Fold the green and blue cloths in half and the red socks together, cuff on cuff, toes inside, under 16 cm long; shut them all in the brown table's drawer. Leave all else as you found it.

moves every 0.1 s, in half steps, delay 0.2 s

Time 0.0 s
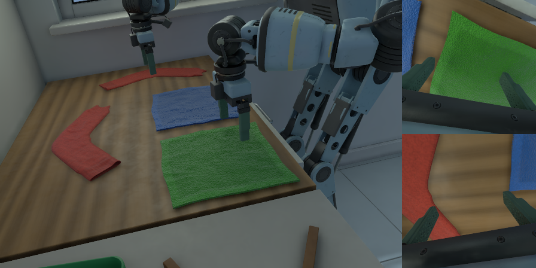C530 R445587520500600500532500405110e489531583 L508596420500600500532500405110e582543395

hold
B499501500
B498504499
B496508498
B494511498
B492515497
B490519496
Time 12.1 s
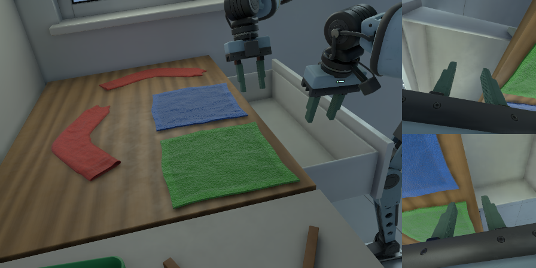C530 R525586448507594466598500520042e565535528 L554591408491597522402495481042e613538339

R515508445 L447490406497500493500
R511504457498500499500 L460492426498500496500
R506502473 L474494452499500497500
R503502488 L488498478498500499500
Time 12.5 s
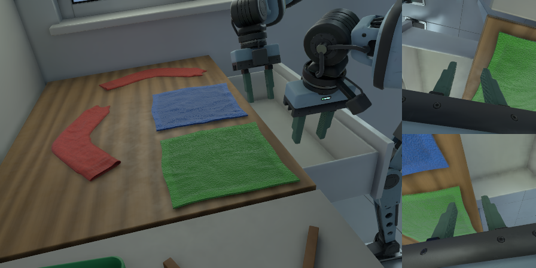C530 R528587435507594465598500520042e564536519 L542588386496598521402500481042e611533337

hold
hold
hold
R500500500 B501500500
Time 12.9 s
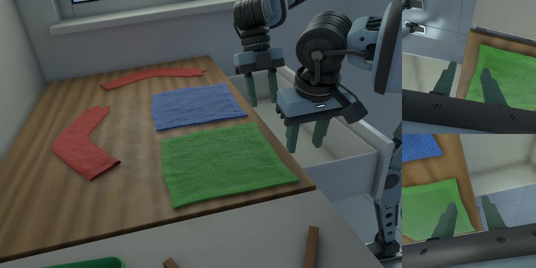C530 R529588432507593465598500520042e564537518 L539588382497598520402501481042e611532337

B509500500
B522499499
B537499498
B549499498
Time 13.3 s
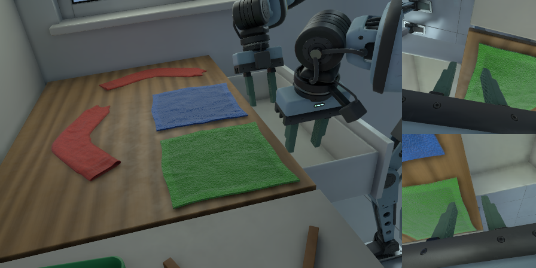C530 R526587432507593465598501520042e560537517 L536587381496598520402500481042e607532337

B555499498
B554499498
B549499498
B539499499
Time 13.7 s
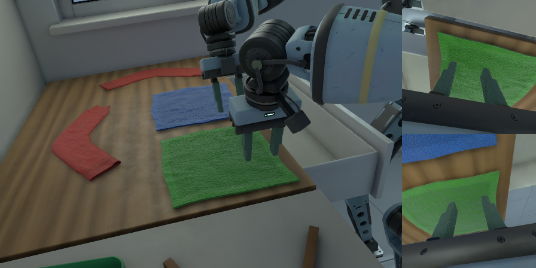C530 R502588428507593465598500520042e538537514 L512588378497598520402501481042e584532333

B525500499
B510500500
hold
hold
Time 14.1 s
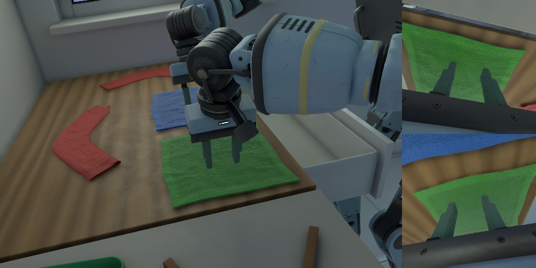C530 R489588426507593465598500519042e526537512 L499588376497598520402501482042e571532331

hold
hold
hold
L500500500
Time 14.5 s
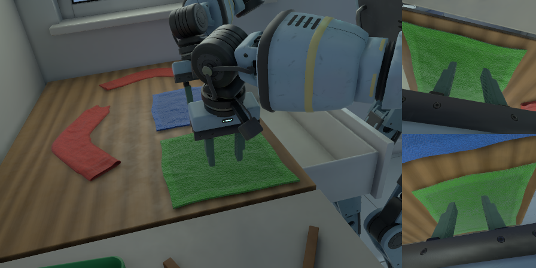C530 R490588427507593465598500519042e527537512 L501588376497598520402501482042e572532331

hold
hold
hold
R501506498 L500506500
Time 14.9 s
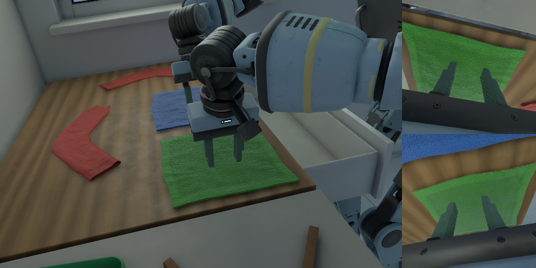C530 R490588427507593465598500519042e527537512 L501588376497598520402501482042e572532331

R502514497 L501514498
R503526495 L504526498
R503536495 L505536496500498500500
R506542494498498499500 L506544494
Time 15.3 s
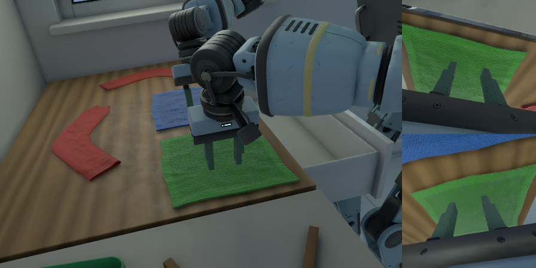C530 R491591426507593465598500519042e527538511 L501591376497598520402501482042e572533331

R507546493 L504546493501498503500
R504540493 L503538495
R503530495 L504530498
R502520497 L500518500
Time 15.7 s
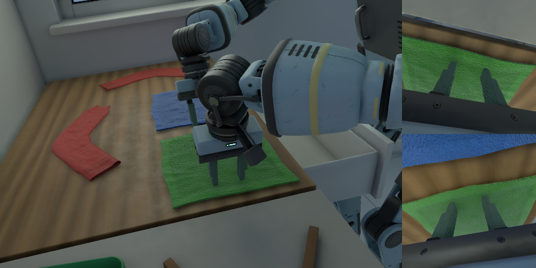C530 R492600425508593464598500520042e530542509 L502600375496598520402500480042e574537332

R502514497 L500512500
R502512497500500500500 L500508500
R501510498 L500508500
R501508498
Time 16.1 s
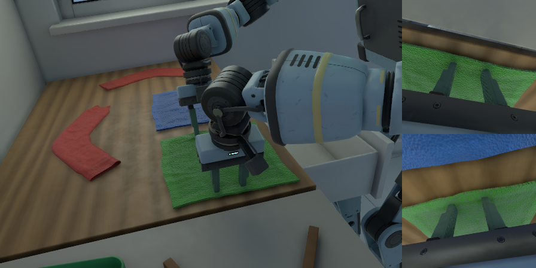C530 R492601424507593464598500520042e530543508 L502603375495598520402499480042e574538332

hold
R500506500 L500506500
L500504500
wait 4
R504506501500500500490 L502504501500500500490
R504506501500500500490 L504504501500500500490
R504506501500500500490 L504504501501500498490
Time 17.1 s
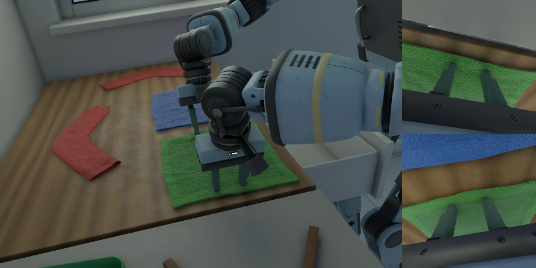C530 R492601424507593464598500520040e530543508 L502603375495598520402499480035e575538332

R502506501500500500490 L503506499501500498490
R499506502501500498490 L500504500500500500490
R499506502501500498490 L500504500500498500490
R499506502500500500490 L500506500500498500492
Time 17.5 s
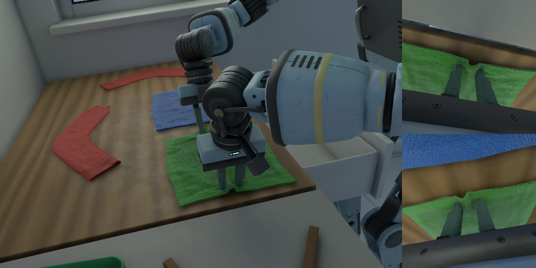C530 R493601424508593464598500520020e530543509 L503602375495598521402500480016e575538332

R500506500500500500493 L501506498498500499493
R502506501500500500494 L501504498
hold
hold
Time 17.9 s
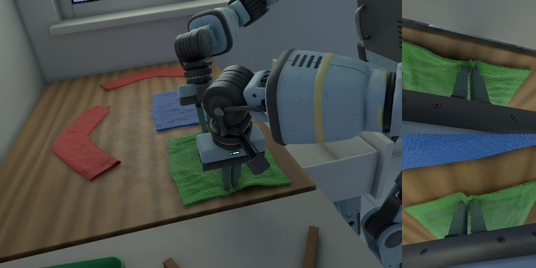C530 R493601424507593463598500520006e530543509 L503602375495598520402499480006e575538332

R499498502503500499500 L501496498
R499484502 L501482498
R502462501503502499490 L501460498501500498490
R503438502 L503438499
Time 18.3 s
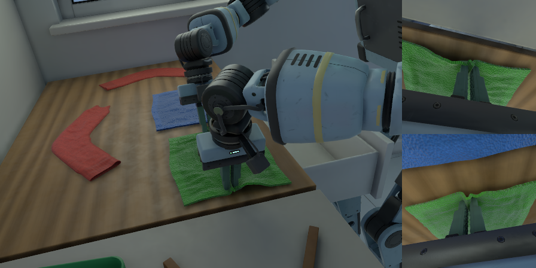C530 R493600424508593464598500521005e530542509 L503601375496598520402500480005e575538332

R509420504 L509420501
R515412503 L515412503
R515410503 L518410502
R515416503 L517416504
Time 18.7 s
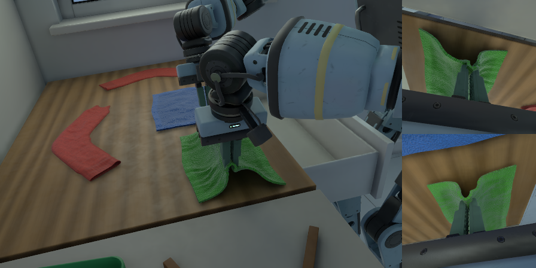C530 R494583425507593464598500519004e527537512 L504584375496598520402500480004e575532328

R513438502e487470508 L511436502
R508460503 L508460503
R503482502 L503482499
R500494500 L501496498
